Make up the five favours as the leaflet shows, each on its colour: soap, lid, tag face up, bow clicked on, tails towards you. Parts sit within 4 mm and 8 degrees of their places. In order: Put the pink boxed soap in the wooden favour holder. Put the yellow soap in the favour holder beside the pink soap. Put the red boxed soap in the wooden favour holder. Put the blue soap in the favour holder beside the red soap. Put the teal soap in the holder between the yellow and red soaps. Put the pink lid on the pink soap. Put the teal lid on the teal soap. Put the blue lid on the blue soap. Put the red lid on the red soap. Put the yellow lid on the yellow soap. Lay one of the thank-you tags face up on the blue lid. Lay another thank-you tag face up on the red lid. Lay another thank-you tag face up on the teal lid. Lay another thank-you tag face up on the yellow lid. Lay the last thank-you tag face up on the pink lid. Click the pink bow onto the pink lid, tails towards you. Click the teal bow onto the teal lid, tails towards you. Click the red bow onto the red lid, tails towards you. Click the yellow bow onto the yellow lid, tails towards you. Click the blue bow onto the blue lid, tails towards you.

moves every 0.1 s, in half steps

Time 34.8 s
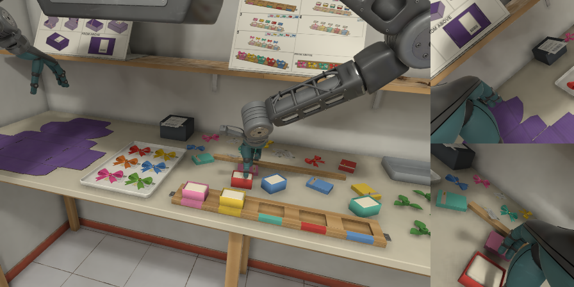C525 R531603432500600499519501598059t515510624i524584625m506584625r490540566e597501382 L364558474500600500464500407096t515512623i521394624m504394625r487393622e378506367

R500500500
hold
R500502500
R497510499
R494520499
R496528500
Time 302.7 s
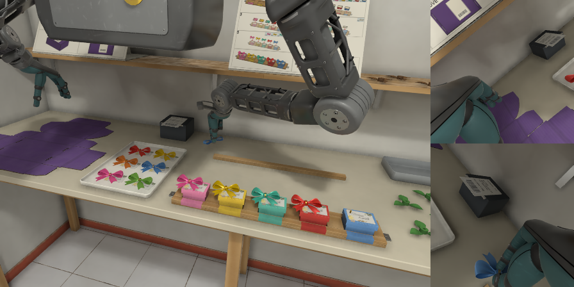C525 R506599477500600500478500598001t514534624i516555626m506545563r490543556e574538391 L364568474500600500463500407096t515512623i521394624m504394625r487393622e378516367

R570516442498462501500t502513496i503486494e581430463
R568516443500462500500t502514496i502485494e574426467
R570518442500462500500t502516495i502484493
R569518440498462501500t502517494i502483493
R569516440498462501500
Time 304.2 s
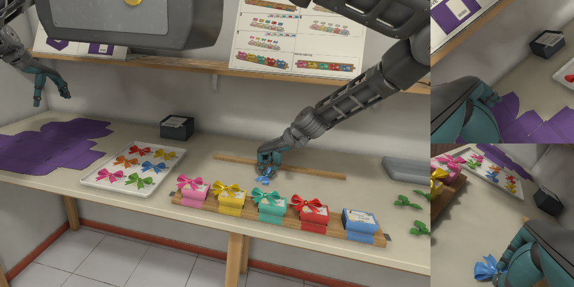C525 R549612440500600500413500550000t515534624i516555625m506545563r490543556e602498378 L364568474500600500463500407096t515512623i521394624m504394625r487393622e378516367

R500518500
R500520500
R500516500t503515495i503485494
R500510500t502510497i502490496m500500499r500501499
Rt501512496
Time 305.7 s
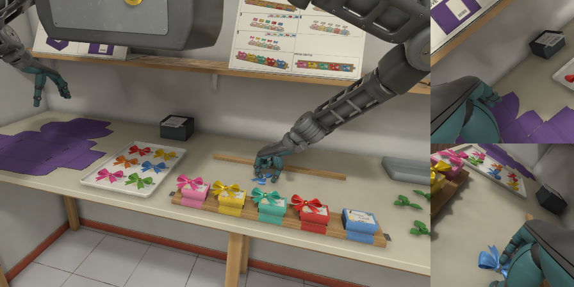C525 R549615440499600499413500550020t515521624i516569625m506544568r490541561e601500379 L364568474500600500463500407096t515512623i521394624m504394625r487393622e378516367

Rt500499500i498510500m500500506r500499505
Rt500505500i499504500m500500505r500500504
R500496500t501513498i501492499m500500503r500500501
R500484500t501519497i502483498m500500498r500500497
R500472500t501518496i502481497m500500497r500500497
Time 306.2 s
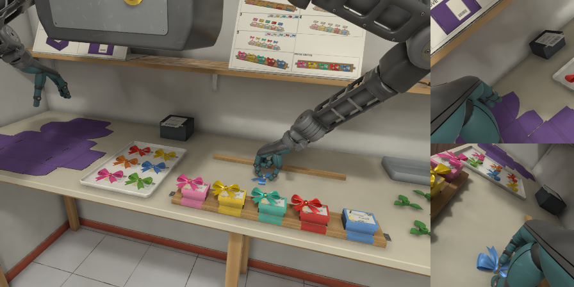C525 R549613440500600500413500550005t516533622i516564624m506544571r490540564e602499378 L364568474500600500463500407096t515512623i521394624m504394625r487393622e378516367

R500458500m500500497r500500497
R500448500t499488503i499508503m500500502r500500503
R498444501
R500448500t499486503
R500456500m500500502
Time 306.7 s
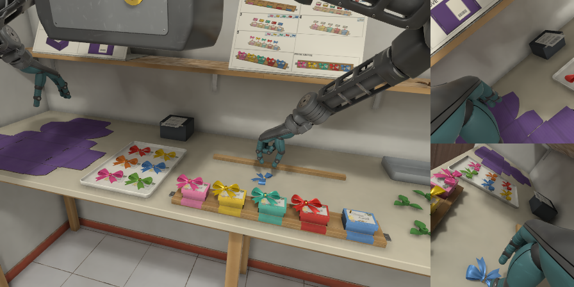C525 R549601440500600500413500550014t515526624i515568626m507544572r490540566e603492373 L364568474500600500463500407096t515512623i521394624m504394625r487393622e378516367

R500468500500500500500i500501499
Rm500500502
R500496500
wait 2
Rt500499500i500501500
Rt500493502i500509502m499500507
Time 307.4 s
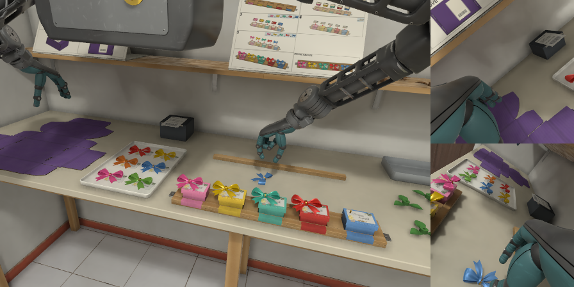C525 R549596440500600500413500550016t515525624i516569625m507544574r490540566e603490371 L364568474500600500463500407096t515512623i521394624m504394625r487393622e378516367

Rt500481502i501521502m498509529
Rt500473501i505528501m498535546
Rt500473498i507526498m498556542
Rt500481497i506517497m501548522
Rt500488497i504509497m502526505
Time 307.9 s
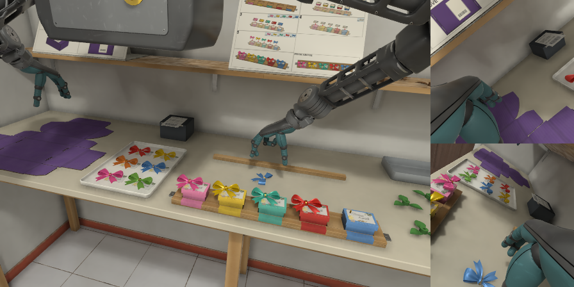C525 R549596440500600500413500550092t515492624i522603625m505596625r490540566e603490371 L364568474500600500463500407096t515512623i521394624m504394625r487393622e378516367

Ri502504499m502514500
Rm501509500
hold
R500500500500502500500t500508502i500493502m500495500
R500502500500514500500t500516501i500488501m500488500
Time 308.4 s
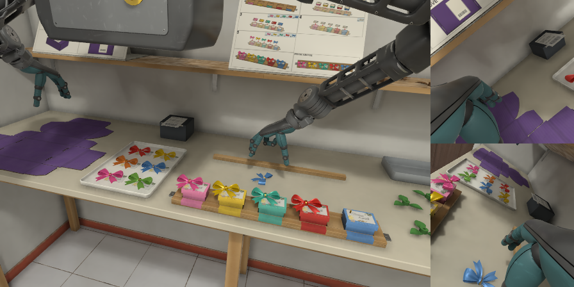C525 R549596440500600500414500551096t515491624i524602625m506603625r490540566e603490371 L364568474500600500464500407096t515512623i521394624m504394625r487393622e378516367

R499504498500528500500i500487501m500488500
R499506498500536500500t500511500i500490500m500488500
R499504498500538500500t500511500i500490500m500488500
R499504498500538500500t500514500i500489500m500488500
R499504498501538502500t500513500i500490500m500488500
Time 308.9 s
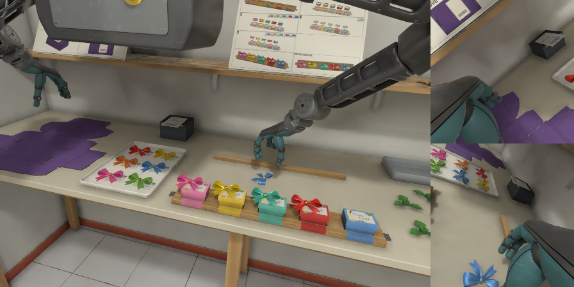C525 R548598439500600499435501576055t515513625i524584626m506583625r490540566e603489367 L364568474500600500463500407096t515512623i521394624m504394625r487393622e378516367

R499504498501538502500t500511500i500490500m500488500
R499504498502536499500t500499500i500500499m500499500
R500504500502538499500t500498500i500498500m500499500
R500504500500538500500t500502500i500494500m500496500
R500504500500538500500t500504500i500495500m500495500
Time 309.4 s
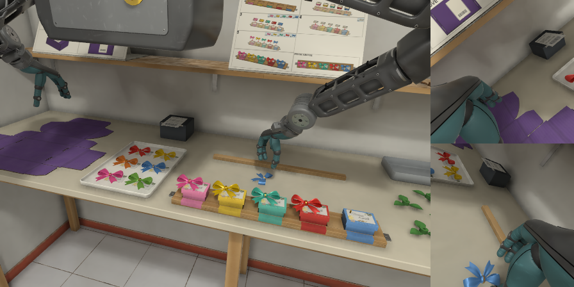C525 R548599439500600499465501594042t515518625i524576626m506575625r490540566e601492363 L364568474500600500463500407096t515512623i521394624m504394625r487393622e378516367

R500504500502540499500t500505500i500495500m500495500
R498504501502540499500t500504499i500497499m500498499
R498504501500538500500t500501500i500499500m500499500
R500504500500538500500t500504499i500498499m500497499
R499504498500538500500t500499500i500500501m500500501
